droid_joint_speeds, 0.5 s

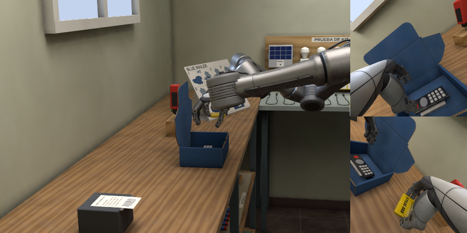R joints 37 38 -20 106 48 -84 10, 692 -236 123, 0 0 -100, 86 52 0, 57, tips 13 14 134, 26 87 135, 7 87 135, -11 87 131. L joints 72 33 -80 116 31 -104 111, 633 27 143, 17 5 -99, -94 -28 -17, 54, tips 13 -16 134, 25 -86 136, 7 -86 135, -11 -87 131. Torso joints 720. Base. Camera -16 1752 566, 40 -89 -21, -91 -41 -3

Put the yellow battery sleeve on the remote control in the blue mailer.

[0.02, -0.01, -0.01, -0.03, 0.00, 0.00, 0.00, 0.59, 0.000, 0.000, 0.000, 0.000, 0.000, 0.000, 0.000, 0.000, 0.000, 0.000, 0.000, 0.000, -0.01, 0.01, 0.00, -0.01, 0.00, 0.03, -0.01, 0.48, 0.000, 0.000, 0.000, 0.000, 0.000, 0.000, 0.000, 0.000, 0.000, 0.000, 0.000, 0.000, 0.000, -0.059, -0.229, 0.370]
